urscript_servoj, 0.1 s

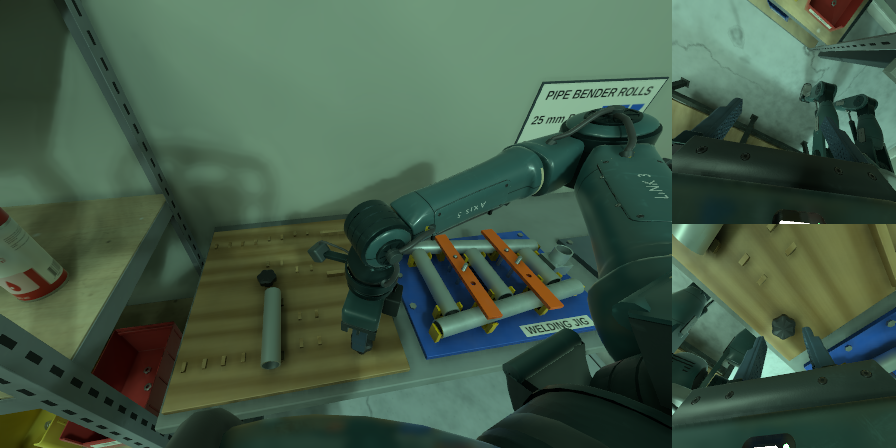R joints 98 51 -108 139 -95 78 40, 290 -166 79, 0 0 -100, 73 -68 -1, 51. L joints 107 117 -88 139 -82 108 -152, 201 421 175, 0 0 -100, 8 -100 0, 110. Torso joints 370. Base. Head -24 40. Camera 107 -34 488, 70 -31 -64, -41 -91 0
servoj([1.7107, 0.8971, -1.8829, 2.4232, -1.6618, 1.3678, 0.6995]) # right
rq_move(138) # right
servoj([1.8755, 2.0473, -1.5276, 2.4298, -1.4244, 1.8825, -2.6579]) # left
rq_move(0) # left
set_torso([0.370])
set_base([0.000, 0.000, 0.0000])
set_head([-0.4171, 0.6984])

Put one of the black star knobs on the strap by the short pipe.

servoj([1.6515, 0.8787, -1.9203, 2.3992, -1.7372, 1.3419, 0.6946]) # right
set_base([0.000, 0.000, -0.0001])
